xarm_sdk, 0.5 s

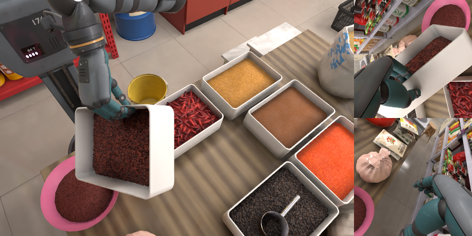R 492 -226 312, 0 0 -100, 100 0 0, 96, tips 15 -12 123, 21 106 124, 4 106 125, -13 107 122, -28 104 102. L 442 77 289, 25 48 -84, -54 79 29, 0, tips 16 -41 124, 22 -55 125, 5 -53 125, -12 -51 122, -26 -55 109. Camera 729 0 695, -41 32 -85, 59 81 2
right.set_servo_cartesian([491.9, -225.8, 312.1, -179.9, 0.0, 90.0])
right.set_gripper_position(850)
right.move_thumb(14.9, -12.0, 123.1)
right.move_index(21.1, 105.6, 124.2)
right.move_middle(3.9, 106.3, 125.3)
right.move_ring(-12.6, 106.7, 121.6)
right.move_little(-28.2, 104.3, 102.2)
left.set_servo_cartesian([441.8, 77.1, 288.6, 160.7, 27.3, -154.8])
left.set_gripper_position(0)
left.move_thumb(16.1, -40.9, 123.9)
left.move_index(21.7, -54.6, 125.0)
left.move_middle(4.9, -52.9, 125.3)
left.move_ring(-12.4, -51.5, 121.9)
left.move_little(-25.8, -54.9, 108.9)

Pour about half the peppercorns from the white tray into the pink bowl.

right.set_servo_cartesian([491.8, -225.1, 312.4, -179.9, 0.0, 90.0])
left.set_servo_cartesian([463.1, 147.1, 264.0, 176.6, 19.4, -138.0])
left.move_thumb(12.2, -78.7, 101.9)
left.move_index(18.8, -29.6, 111.5)
left.move_middle(4.8, -42.2, 119.7)
left.move_ring(-10.7, -40.2, 116.7)
left.move_little(-24.4, -51.7, 107.3)
